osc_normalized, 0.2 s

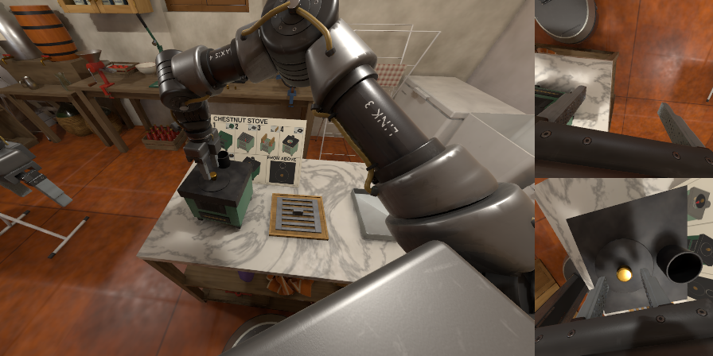R 576 -24 247, 0 0 -100, 81 -59 0, 50. L 551 342 320, 0 0 -100, 58 81 0, 110. Base. Head -23 46. Camera 124 -31 636, 64 -27 -72, -38 -92 0

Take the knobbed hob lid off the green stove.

[0.001, -0.001, -0.118, 0.000, 0.000, 0.000, 0.10, 0.000, 0.000, 0.000, 0.000, 0.000, 0.000, -1.00, 0.000, 0.000, 0.000, 0.000, 0.000]
